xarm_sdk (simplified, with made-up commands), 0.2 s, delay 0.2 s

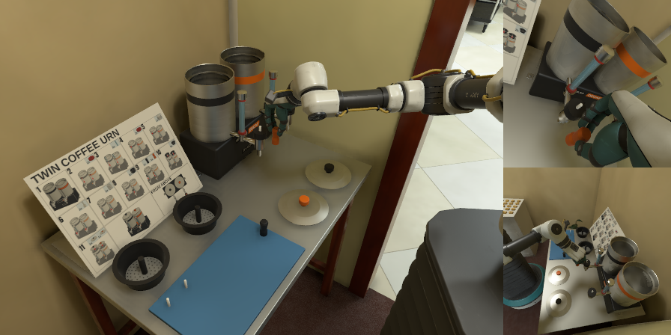R 408 -564 225, 1 1 -100, 58 -81 0, 16, tips 15 30 125, 24 61 126, 7 61 126, -10 43 56, -22 42 51. Base. Camera 419 346 833, 5 -77 -64, -100 -7 1
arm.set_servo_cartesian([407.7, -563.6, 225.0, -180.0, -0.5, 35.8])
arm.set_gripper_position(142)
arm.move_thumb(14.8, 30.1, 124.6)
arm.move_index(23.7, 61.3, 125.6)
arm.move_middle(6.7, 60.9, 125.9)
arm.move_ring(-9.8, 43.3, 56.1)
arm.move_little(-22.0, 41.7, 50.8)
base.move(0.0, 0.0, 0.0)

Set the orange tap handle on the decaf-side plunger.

arm.set_servo_cartesian([384.2, -666.9, 264.5, -180.1, -0.1, 7.9])
arm.set_gripper_position(13)
arm.move_thumb(14.9, 41.5, 121.5)
arm.move_index(22.9, 57.2, 124.3)
arm.move_middle(6.2, 53.5, 122.9)
arm.move_ring(-10.0, 42.9, 55.7)
arm.move_little(-21.6, 41.8, 51.1)
base.move(0.0, -0.1, 0.0)
